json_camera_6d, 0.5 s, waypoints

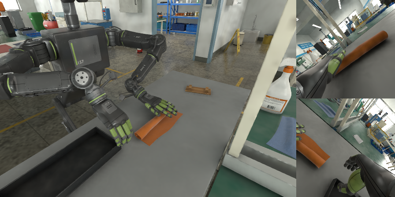R -100 125 554, 2 85 53, 83 29 -48, 54, tips 15 12 124, 21 81 125, 4 81 125, -13 82 122, -28 84 109. L 50 102 784, 37 90 23, -70 11 71, 28, tips 55 -104 74, 26 -141 101, 4 -153 102, -18 -145 98, -40 -122 85. Base. Camera 1286, -1 -85 -53
{"right": {"position": [-0.100, 0.125, 0.554], "rotation": [0.560, -0.451, 0.695, 0.829, 0.288, -0.480], "gripper": 0.054, "thumb": [0.015, 0.012, 0.124], "index": [0.021, 0.081, 0.125], "middle": [0.004, 0.081, 0.125], "ring": [-0.013, 0.082, 0.122], "little": [-0.028, 0.084, 0.109]}, "left": {"position": [0.050, 0.102, 0.784], "rotation": [-0.611, 0.428, -0.666, -0.698, 0.107, 0.708], "gripper": 0.028, "thumb": [0.055, -0.104, 0.074], "index": [0.026, -0.141, 0.101], "middle": [0.004, -0.153, 0.102], "ring": [-0.018, -0.145, 0.098], "little": [-0.040, -0.122, 0.085]}, "base": [0.000, 0.000, 0.000]}

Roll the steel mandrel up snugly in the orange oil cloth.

{"right": {"position": [-0.099, 0.123, 0.553], "rotation": [0.560, -0.451, 0.695, 0.829, 0.285, -0.482], "gripper": 0.054, "thumb": [0.015, 0.012, 0.124], "index": [0.021, 0.081, 0.125], "middle": [0.004, 0.082, 0.125], "ring": [-0.013, 0.082, 0.122], "little": [-0.028, 0.084, 0.109]}, "left": {"position": [0.043, 0.104, 0.791], "rotation": [-0.610, 0.430, -0.666, -0.699, 0.104, 0.708], "gripper": 0.028, "thumb": [0.055, -0.104, 0.074], "index": [0.027, -0.143, 0.097], "middle": [0.004, -0.153, 0.102], "ring": [-0.018, -0.145, 0.098], "little": [-0.039, -0.122, 0.085]}, "base": [0.000, 0.000, 0.000]}
